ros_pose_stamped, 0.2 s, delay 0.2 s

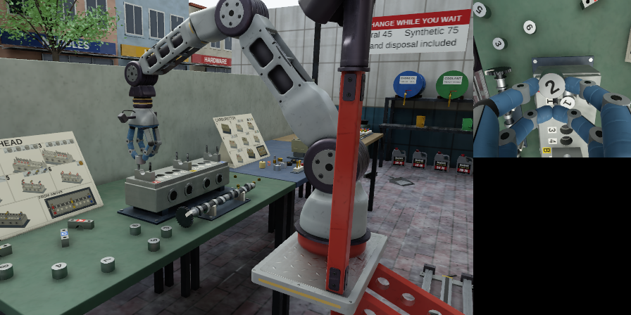R 899 18 219, -1 0 -100, 100 0 -1, 26, tips 18 -21 146, 18 21 146, -18 6 142, -18 -6 142. Base. Camera 63 796 441, 52 -83 -20, -85 -53 2
pose: {position: {x: 0.8987, y: 0.0175, z: 0.2194}, orientation: {x: -0.709, y: -0.706, z: 0.001, w: 0.003}}
gripper: {position: 0.0256}
thumb: {thumb_x: 0.0184, thumb_y: -0.0207, thumb_z: 0.1459}
index: {index_x: 0.0184, index_y: 0.0209, index_z: 0.1461}
middle: {middle_x: -0.0184, middle_y: 0.0058, middle_z: 0.1416}
ring: {ring_x: -0.0184, ring_y: -0.0061, ring_z: 0.1416}
base: {forward: 0.0000, left: 0.0000, turn_left: 0.000}

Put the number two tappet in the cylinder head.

pose: {position: {x: 0.9247, y: -0.0777, z: 0.2275}, orientation: {x: -0.709, y: -0.705, z: 0.003, w: 0.002}}
gripper: {position: 0.0108}
thumb: {thumb_x: 0.0184, thumb_y: -0.0045, thumb_z: 0.1399}
index: {index_x: 0.0184, index_y: -0.0024, index_z: 0.1374}
middle: {middle_x: -0.0184, middle_y: -0.0013, middle_z: 0.1384}
ring: {ring_x: -0.0184, ring_y: 0.0003, ring_z: 0.1378}
base: {forward: 0.0000, left: 0.0002, turn_left: 0.000}
